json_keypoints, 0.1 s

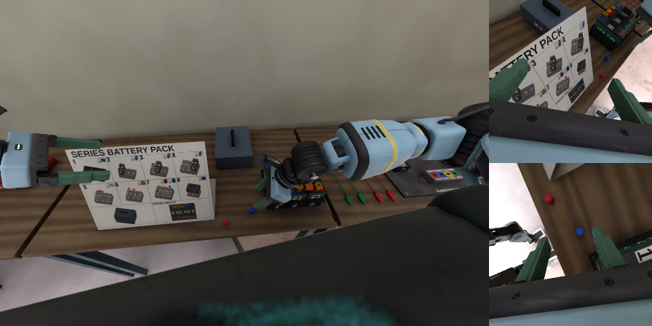R 371 -120 152, 17 46 -87, 95 -32 1, 57. L 446 259 335, 36 -74 -57, -90 -43 -1, 110. Base. Camera 124 -17 613, 64 -14 -75, -22 -98 0
{"right": {"points": [350.5, -174.8, 257.3, 334.0, -107.6, 152.0, 407.1, -132.6, 152.9]}, "left": {"points": [403.6, 347.2, 403.3, 387.6, 230.6, 334.2, 504.9, 286.6, 334.9]}, "base": [0.0, 0.0, 0.000]}

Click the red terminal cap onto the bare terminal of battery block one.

{"right": {"points": [349.4, -143.9, 220.6, 330.1, -66.3, 123.2, 405.1, -85.0, 124.2]}, "left": {"points": [403.5, 347.5, 403.3, 387.6, 230.9, 334.3, 504.9, 286.9, 335.0]}, "base": [0.0, -0.1, 0.000]}
